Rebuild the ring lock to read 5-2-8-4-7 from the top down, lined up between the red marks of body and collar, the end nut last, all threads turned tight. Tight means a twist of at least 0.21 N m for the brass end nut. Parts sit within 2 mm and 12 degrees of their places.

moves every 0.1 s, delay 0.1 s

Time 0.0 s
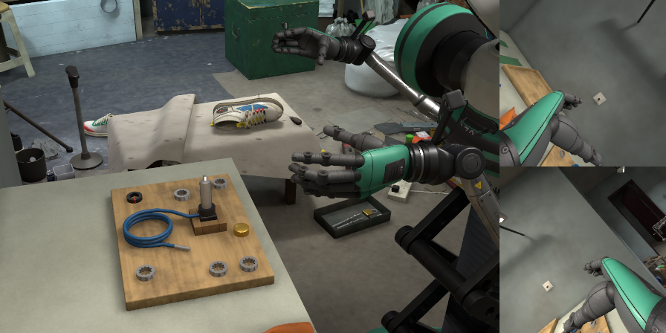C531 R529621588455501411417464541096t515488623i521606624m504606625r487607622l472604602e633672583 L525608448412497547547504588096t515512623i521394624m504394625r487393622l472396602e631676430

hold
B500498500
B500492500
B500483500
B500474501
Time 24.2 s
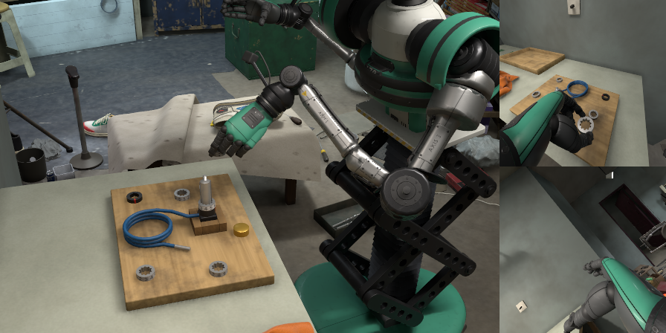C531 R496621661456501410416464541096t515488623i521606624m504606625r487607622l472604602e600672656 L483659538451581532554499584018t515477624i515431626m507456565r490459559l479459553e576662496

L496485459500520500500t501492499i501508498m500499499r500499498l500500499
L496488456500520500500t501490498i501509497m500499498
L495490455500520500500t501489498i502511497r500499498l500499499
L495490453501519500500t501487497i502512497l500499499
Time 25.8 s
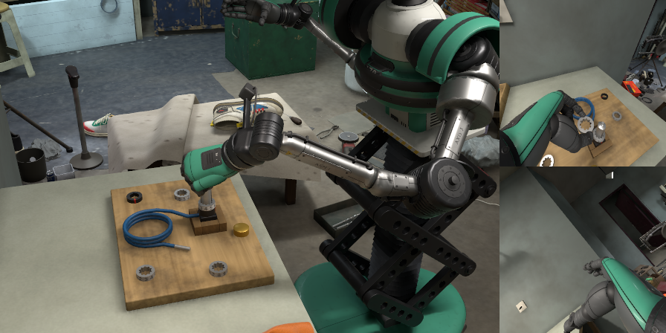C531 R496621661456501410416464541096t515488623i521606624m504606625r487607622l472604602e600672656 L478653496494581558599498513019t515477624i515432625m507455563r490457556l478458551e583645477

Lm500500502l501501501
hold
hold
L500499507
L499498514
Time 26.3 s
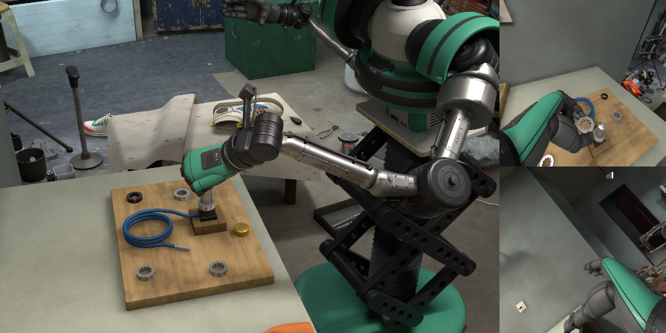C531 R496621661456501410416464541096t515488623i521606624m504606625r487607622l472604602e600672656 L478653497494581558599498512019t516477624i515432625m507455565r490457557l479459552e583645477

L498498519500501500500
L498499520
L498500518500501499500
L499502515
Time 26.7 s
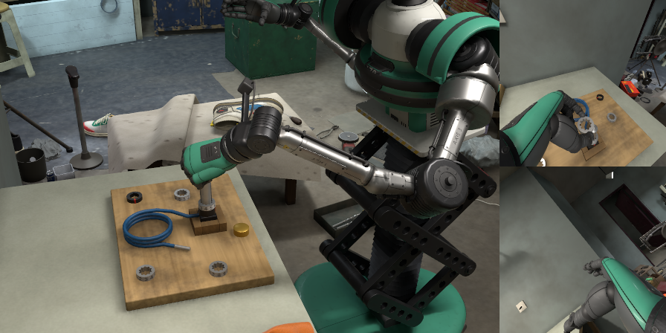C531 R496621661456501410416464541096t515488623i521606624m504606625r487607622l472604602e600672656 L477652503495581558599498512019t516477624i515432625m507455565r490457557l479459552e582646478

L499504509
L500507504
L500509501
L501509500
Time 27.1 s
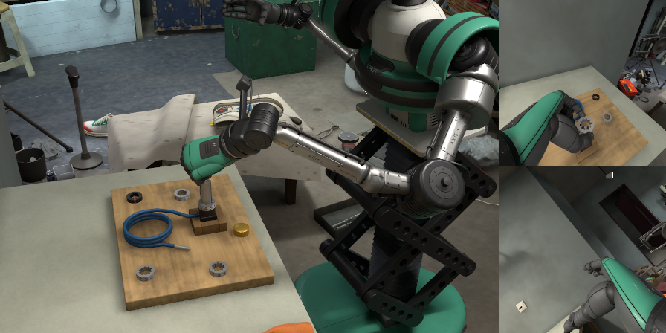C531 R496621661456501410416464541096t515488623i521606624m504606625r487607622l472604602e600672656 L477654507496581558599497511019t516477624i515432625m507455565r490457557l479459552e581647479

L500506500
L500502500
hold
Lt499494499r500500501
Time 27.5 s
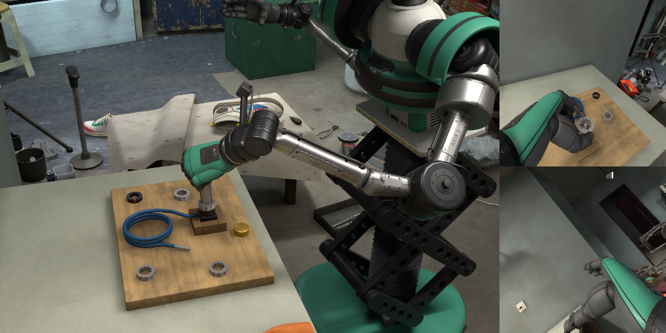C531 R496621661456501410416464541096t515488623i521606624m504606625r487607622l472604602e600672656 L477657507496581558599497511019t516477624i515432625m507455565r490457557l479459552e582648479

hold
hold
hold
L501501499500501500500
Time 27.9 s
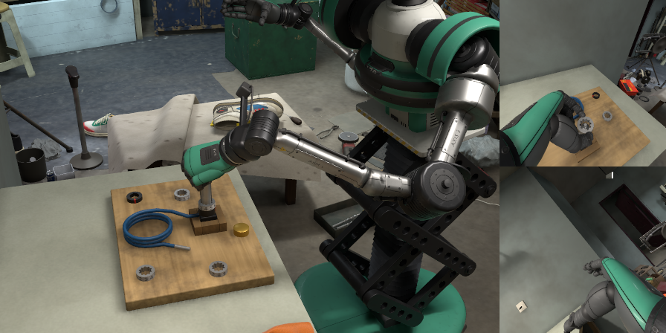C531 R496621661456501410416464541096t515488623i521606624m504606625r487607622l472604602e600672656 L477657507496581558599497511019t515477624i515432625m507455565r490458558l479459552e582648479

hold
L501502499
L501502500
hold
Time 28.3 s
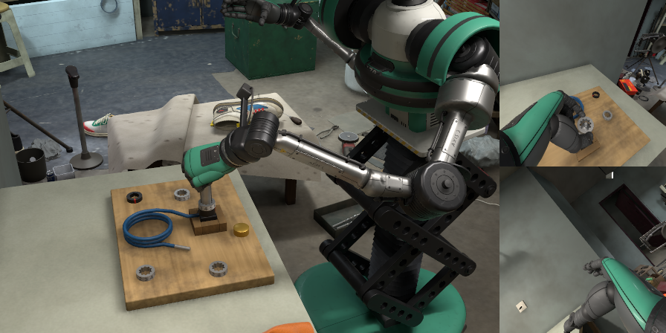C531 R496621661456501410416464541096t515488623i521606624m504606625r487607622l472604602e600672656 L477657507496581558599497510019t515477624i515432625m507455565r490458558l479459552e582649479

L500502500
L500502500
L500502500
L500502500
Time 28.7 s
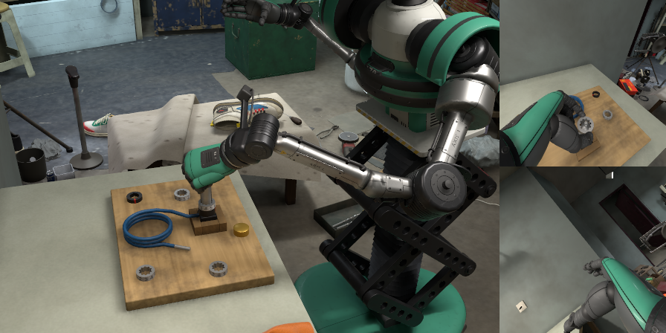C531 R496621661456501410416464541096t515488623i521606624m504606625r487607622l472604602e600672656 L477658507496581558599497510019t515477624i515432625m507455565r490458558l479459552e583649479

L500504500
L500500500t501492499i501507499
Lr499500499
Lt501490498i501509498m500500499r499500498l500499499
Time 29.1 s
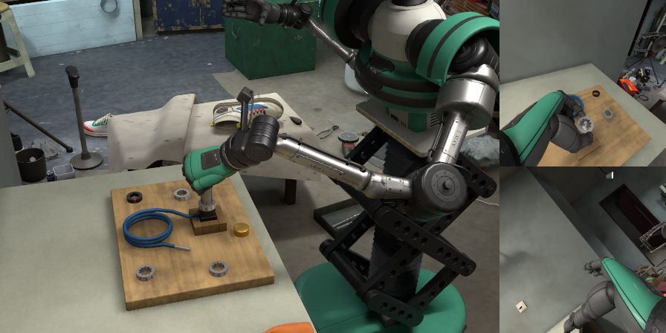C531 R496621661456501410416464541096t515488623i521606624m504606625r487607622l472604602e600672656 L477659507496581558599497510019t515477624i515431626m507455565r490458558l479459552e583649479

Li501510498
Lt501491498r500499499
hold
L500499500t501493499i502508499m500500499
L500497501m499500500
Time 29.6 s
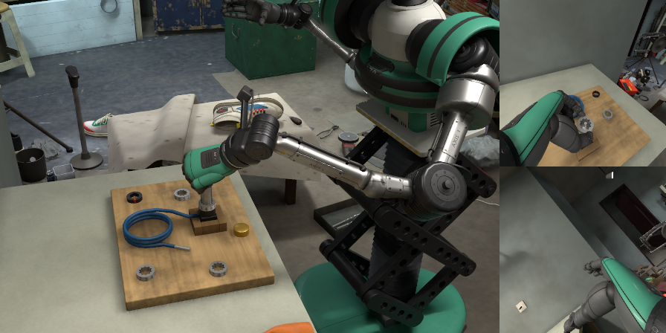C531 R496621661456501410416464541096t515488623i521606624m504606625r487607622l472604602e600672656 L477658507496581558599497510018t515476624i514432626m507455564r490457556l478458551e583649479

L500494501i501508498m500500501r500501501l500501501
hold
hold
L500499500
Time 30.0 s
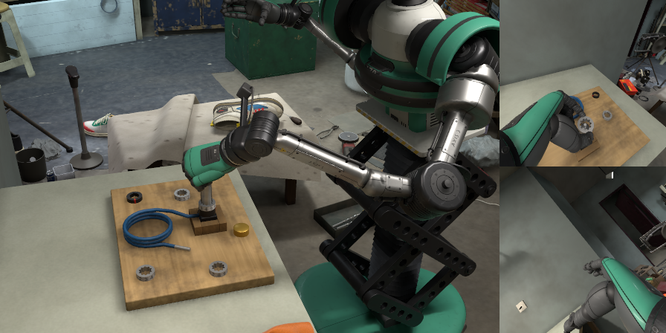C531 R496621661456501410416464541096t515488623i521606624m504606625r487607622l472604602e600672656 L477657507496581558599497510019t515477625i515432626m507455564r490458557l478459552e582648479

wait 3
L500501500
L500503499
L501504499500499499500
L501503499
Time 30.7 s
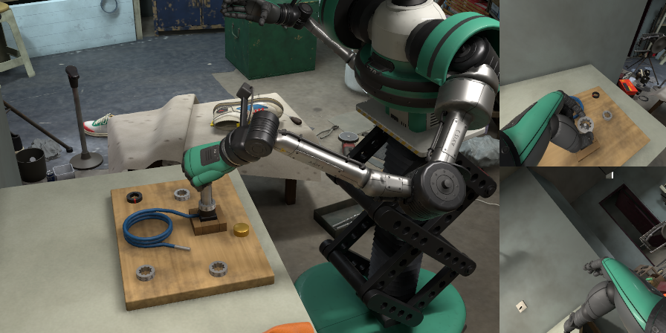C531 R496621661456501410416464541096t515488623i521606624m504606625r487607622l472604602e600672656 L477657507496581558599497510019t515477625i515432625m507455564r490458557l478459552e582649479

L501502500
L500502500
L500502500
L500502500
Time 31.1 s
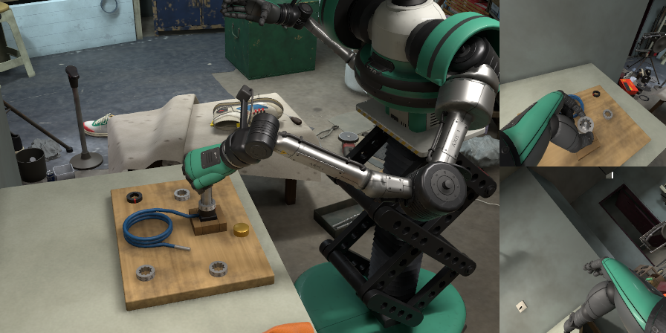C531 R496621661456501410416464541096t515488623i521606624m504606625r487607622l472604602e600672656 L477658507496581558599496511019t515477625i515432625m507455564r490458557l478459552e583649479

L500502500
L500503500
L500504500
hold
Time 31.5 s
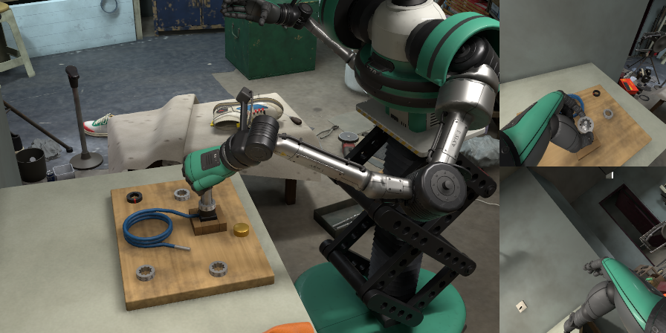C531 R496621661456501410416464541096t515488623i521606624m504606625r487607622l472604602e600672656 L477659507497581558599496511019t515477625i515432625m507455564r490458557l478459552e583649479

hold
hold
L500507500
L500515500499500500500
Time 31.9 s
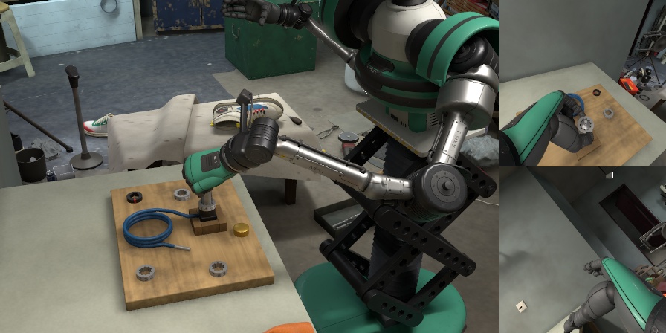C531 R496621661456501410416464541096t515488623i521606624m504606625r487607622l472604602e600672656 L477660507497581558599496511019t515477625i515432625m507455564r490458557l478459552e583650479

L501521500
L501521500
L501517500
L500512500
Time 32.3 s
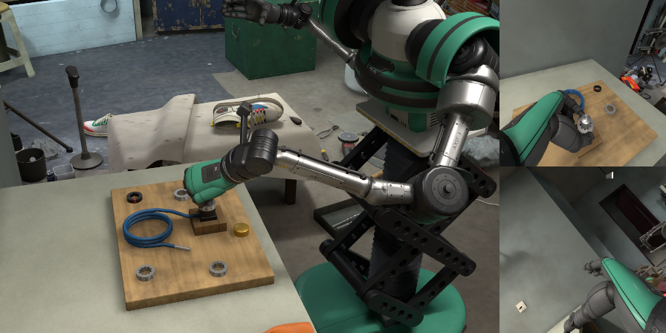C531 R496621661456501410416464541096t515488623i521606624m504606625r487607622l472604602e600672656 L477667507497582557599496511019t515477625i515432625m507455564r490458557l478459552e585652480

L500506500
hold
L500500500
hold
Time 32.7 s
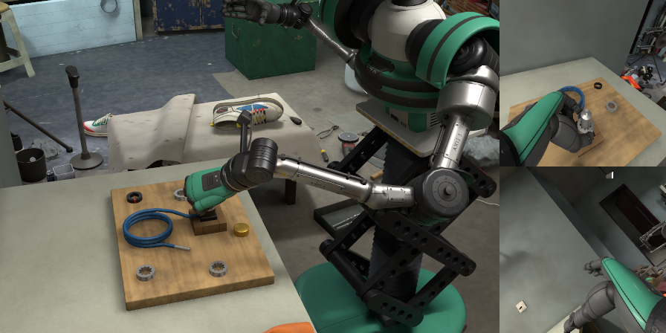C531 R496621661456501410416464541096t515488623i521606624m504606625r487607622l472604602e600672656 L477671507497582557599496511019t515477625i515432625m507455564r490458557l478459552e585653481

hold
Lt500496499i501503499
L500499499t500499500i500500501
L500499498t500501500i500499500
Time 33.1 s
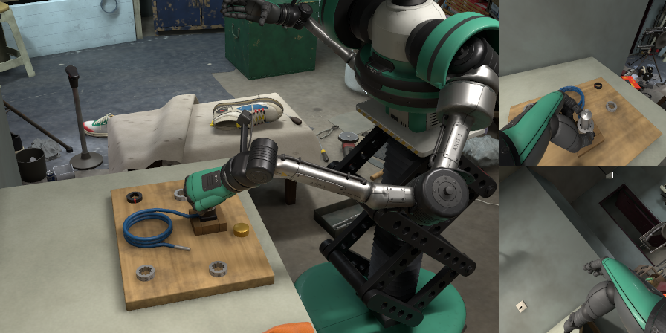C531 R496621661456501410416464541096t515488623i521606624m504606625r487607622l472604602e600672656 L477671507497582557599496511019t515477625i515432625m507455564r490458557l478459552e585653481

L500499496t500502500i500499500
L501497489500496501500t500502500i500498499
L501494481500491501500t500503500i500497500
L499495476501486501500t500505500i500493500m500501504r500501502l501501502
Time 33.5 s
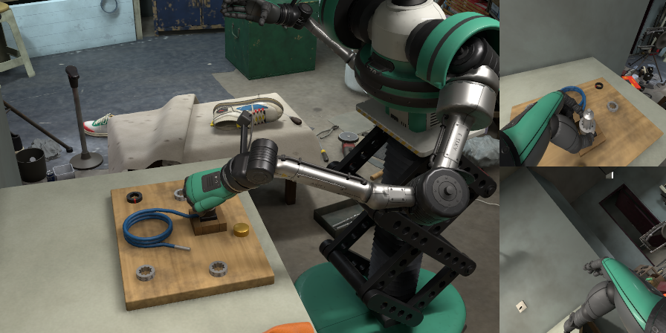C531 R496621661456501410416464541096t515488623i521606624m504606625r487607622l472604602e600672656 L477670505495582557599497513022t515479625i515430625m507455564r490458557l478459552e586653481

L496497476501482501500t500503500i500495500m500501506r500503504l501501504
L495500480501481501500m500501507r500501506l500501503
L494501483501480501500m499500505
L493503485501480501500m499500503r500499503l500500502
